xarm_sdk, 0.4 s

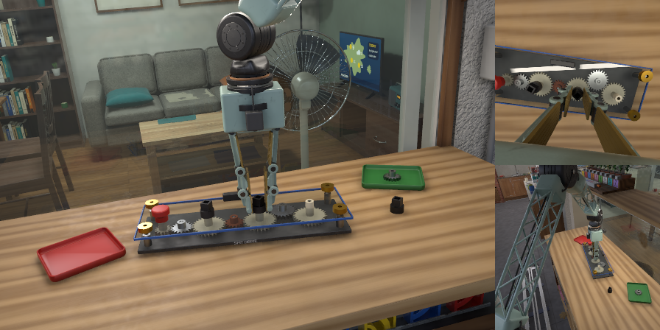R 630 565 72, 0 0 -100, -19 -98 0, 28. Base. Camera -227 786 495, 91 -22 -36, -26 -96 -7
arm.set_servo_cartesian([630.1, 564.8, 71.6, 180.0, 0.0, -10.9])
arm.set_gripper_position(137)
base.move(0.0, 0.0, 0.0)

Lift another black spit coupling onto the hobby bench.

arm.set_servo_cartesian([630.1, 564.8, 89.6, 180.0, 0.0, -10.9])
arm.set_gripper_position(0)
base.move(-0.1, 0.1, 0.0)
